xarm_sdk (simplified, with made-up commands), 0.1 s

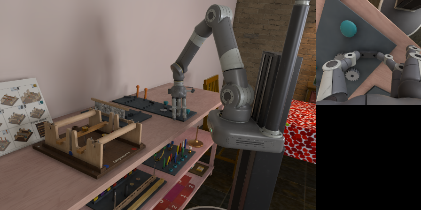R 301 -366 33, -9 -1 -100, -9 100 -1, 47, tips 0 -36 175, 30 110 169, 0 34 177, -30 109 169. Base. Camera 374 1137 543, 4 -95 -30, -99 -7 9
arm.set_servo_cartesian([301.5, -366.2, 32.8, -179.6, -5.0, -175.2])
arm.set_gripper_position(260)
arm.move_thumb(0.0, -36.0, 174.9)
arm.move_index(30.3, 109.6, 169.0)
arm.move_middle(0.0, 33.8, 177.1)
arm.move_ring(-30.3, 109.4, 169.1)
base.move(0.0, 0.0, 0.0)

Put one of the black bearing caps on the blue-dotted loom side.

arm.set_servo_cartesian([301.4, -365.5, 31.4, -179.8, -5.1, -175.1])
arm.set_gripper_position(178)
arm.move_thumb(0.0, -7.3, 165.1)
arm.move_index(30.3, 104.2, 172.1)
arm.move_middle(0.0, -10.1, 159.1)
arm.move_ring(-30.3, 103.8, 172.4)
